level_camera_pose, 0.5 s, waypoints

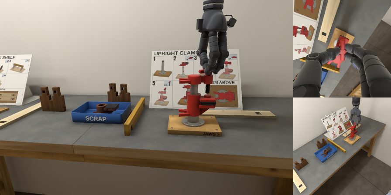R 208 90 632, 0 100 1, 21 1 -98, 11, tips 0 -17 176, 15 16 178, -15 17 178. Base. Camera 311, -1 29 96, 100 3 0
R552522408500600501521501402011t500500500i500500500m500500500 B500500500

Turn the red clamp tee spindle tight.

R552522408499600500429500430000t500528486i500478490m500478491
